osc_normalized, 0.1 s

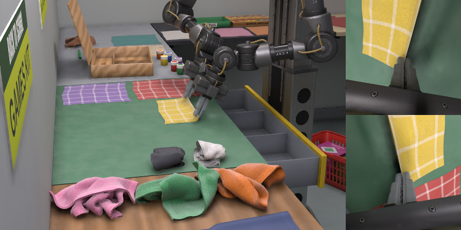R 315 -24 821, 42 -10 -90, 88 -20 43, 2. L 364 169 820, 42 -10 -90, -88 21 -43, 2. Base. Camera 1100 1709 1437, -36 -87 -34, -92 39 -1

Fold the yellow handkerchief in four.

[-0.002, 0.003, -0.002, 0.000, 0.000, 0.000, 0.79, -0.001, 0.000, 0.002, 0.000, 0.000, 0.000, 0.69, 0.000, 0.000, 0.000]
